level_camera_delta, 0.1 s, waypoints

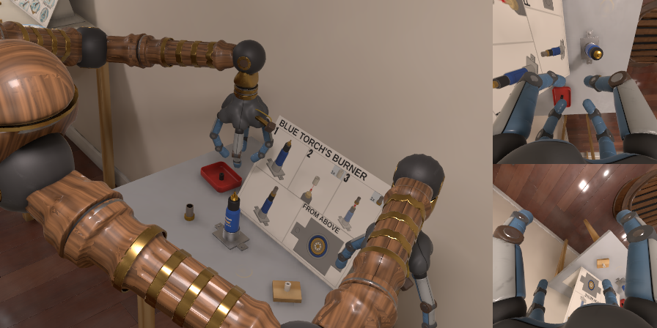R 333 840 793, 0 100 0, -62 0 79, 195, tips 0 -110 179, 109 0 179, 0 109 179, -109 0 179. L 56 884 1315, 0 100 1, -16 1 -99, 56, tips 0 38 179, 38 0 179, 0 -38 179, -38 0 179. Base. Camera 1107, 5 57 82, 100 -8 0

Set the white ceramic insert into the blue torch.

R500500500500500500500 L528505428500499500499t500500500i499500500m500500500r500500500 B500500500
